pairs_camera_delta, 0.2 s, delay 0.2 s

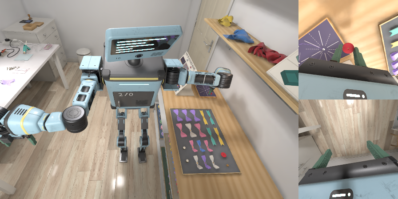R -654 224 767, -8 72 69, 99 -2 13, 110. L 571 -68 1399, -9 72 69, -63 50 -60, 34. Base. Camera 969, 8 -72 -69

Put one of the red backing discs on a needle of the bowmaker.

L: position x=+2 y=-63 z=+70 rotation rx=+0.1 ry=+0.2 rz=-0.2 grip=-34
